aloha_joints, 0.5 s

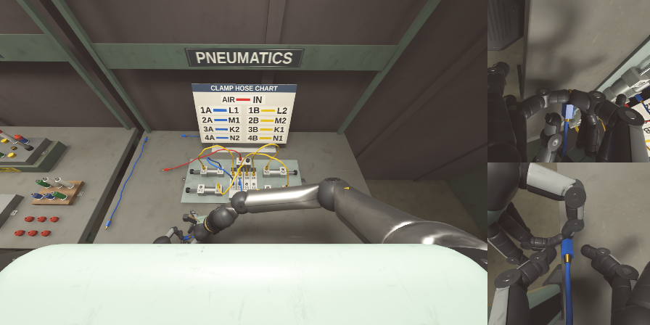R joints 43 10 -100 96 -30 -21 153, 227 227 88, -18 68 -71, 96 -2 -26, 30, tips 0 -25 145, 23 103 129, 0 23 147, -23 37 146. L joints 31 77 -124 125 34 -22 -91, 221 255 67, 45 -36 -82, 89 28 37, 0, tips 0 10 129, 23 -79 145, 0 -7 131, -23 -78 145. Torso joints 924. Base. Head 0 57. Camera 123 3 817, 54 0 -84, 0 -100 0
[0.539, 1.341, -2.156, 2.181, 0.595, -0.380, -1.590, 0.00, 0.000, 0.010, 0.129, 0.023, -0.079, 0.145, 0.000, -0.007, 0.131, -0.023, -0.078, 0.145, 0.744, 0.180, -1.741, 1.675, -0.530, -0.365, 2.676, 0.24, 0.000, -0.025, 0.145, 0.023, 0.103, 0.129, 0.000, 0.023, 0.147, -0.023, 0.037, 0.146, 0.924, 0.000, 0.000, 0.000, 0.000, 0.999]

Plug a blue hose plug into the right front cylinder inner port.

[0.539, 1.341, -2.156, 2.181, 0.594, -0.380, -1.589, 0.00, 0.000, -0.008, 0.114, 0.023, -0.078, 0.145, 0.000, 0.022, 0.105, -0.023, -0.079, 0.144, 0.743, 0.180, -1.741, 1.674, -0.530, -0.365, 2.675, 0.08, 0.000, -0.014, 0.145, 0.023, 0.103, 0.129, 0.000, 0.014, 0.147, -0.023, 0.102, 0.129, 0.924, 0.000, 0.000, 0.000, 0.000, 0.999]
